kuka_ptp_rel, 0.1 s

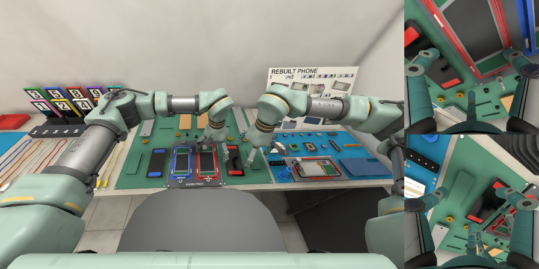R joints 90 46 -91 124 -125 109 131, 405 -197 69, 0 0 -100, -3 100 0, 99, tips 0 -58 147, 50 29 147, -50 29 147. L joints 86 6 -92 93 -127 104 146, 457 -59 32, 1 -3 -100, -3 100 -3, 128, tips 0 72 147, 62 -36 147, -62 -36 147. Torso joints 287. Base. Head 0 48. Camera 105 -2 517, 67 0 -75, 0 -100 0

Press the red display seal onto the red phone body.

R: GRIP(99.4)
L: PTP_REL {A1 0.00, A2 0.07, A3 0.02, A4 0.34, A5 -0.05, A6 0.05, A7 0.24}
L: GRIP(128.8)
